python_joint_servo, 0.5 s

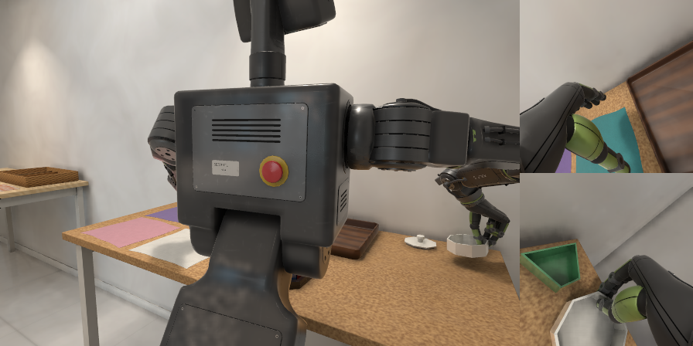R joints 82 59 -99 84 -131 78 -79, 539 -464 64, 0 0 -100, 41 -91 0, 0, tips 15 40 124, 23 52 126, 8 53 125, -10 41 57, -21 41 52. L joints 55 32 -33 106 37 -102 37, 546 196 210, 0 0 -100, -100 0 0, 96, tips 15 12 123, 21 -106 124, 4 -106 125, -13 -107 122, -28 -104 102. Torso joints 415. Base. Camera -499 -218 386, 91 40 -14, 40 -91 1
right.servo_j([1.425, 1.026, -1.722, 1.470, -2.284, 1.368, -1.377])
right.gripper.move(0.000)
right.move_thumb(0.015, 0.040, 0.124)
right.move_index(0.023, 0.052, 0.126)
right.move_middle(0.008, 0.053, 0.125)
right.move_ring(-0.010, 0.041, 0.057)
right.move_little(-0.021, 0.041, 0.052)
left.servo_j([0.956, 0.551, -0.573, 1.845, 0.640, -1.779, 0.643])
left.gripper.move(0.096)
left.move_thumb(0.015, 0.012, 0.123)
left.move_index(0.021, -0.106, 0.124)
left.move_middle(0.004, -0.106, 0.125)
left.move_ring(-0.013, -0.107, 0.122)
left.move_little(-0.028, -0.104, 0.102)
torso.move(0.415)
base.move(0.000, 0.000, 0.000)

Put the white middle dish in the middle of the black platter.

right.servo_j([1.441, 1.037, -1.716, 1.518, -2.280, 1.405, -1.363])
right.move_thumb(0.018, 0.068, 0.110)
right.move_index(0.020, 0.039, 0.119)
right.move_middle(0.005, 0.041, 0.118)
right.move_ring(-0.011, 0.042, 0.056)
left.servo_j([0.956, 0.551, -0.573, 1.846, 0.640, -1.779, 0.643])
